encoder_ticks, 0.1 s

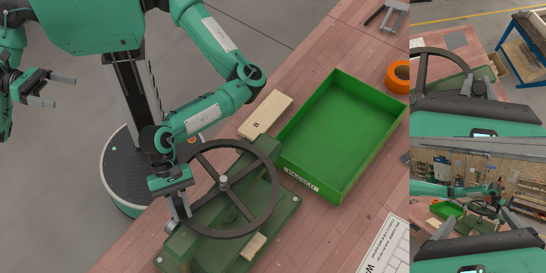R joints 38 23 -12 138 -104 68 -21, 457 -59 512, 34 94 -7, 88 -29 37, 110. L joints 74 32 -59 87 38 -89 -124, 789 231 370, 65 17 -74, 25 -97 0, 24. Torso joints 859. Camera 1297 343 1530, -53 -2 -84, 9 99 -8
2475,2313,1914,3613,867,2819,1807,110,2893,2410,1380,3042,2477,1031,640,24,859

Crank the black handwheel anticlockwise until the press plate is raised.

2478,2311,1910,3612,863,2820,1809,110,2905,2418,1387,2943,2491,1102,562,20,859
